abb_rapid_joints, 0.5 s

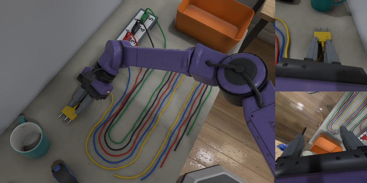R joints 144 4 65 81 114 104 -150, 421 50 359, 0 0 -100, 0 100 0, 94. L joints 87 -6 -57 59 32 -67 -58, 494 586 18, -38 68 -63, 87 49 0, 20. Torso joints 741. Camera 203 543 701, 40 -20 -89, -25 -96 10
T_ROB_R: MoveAbsJ [144.3,3.8,65.0,80.9,113.7,104.1,-150.5], vmax, fine, tool0;
T_ROB_R: g_MoveTo 94.0;
T_ROB_L: MoveAbsJ [87.4,-6.4,-57.1,59.3,31.7,-66.8,-58.4], vmax, fine, tool0;
T_ROB_L: g_MoveTo 20.3;
Set_torso [741.4];

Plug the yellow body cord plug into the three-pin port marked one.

T_ROB_L: MoveAbsJ [87.4,-6.3,-57.1,59.2,31.7,-66.9,-58.4], vmax, fine, tool0;
T_ROB_L: g_MoveTo 9.5;
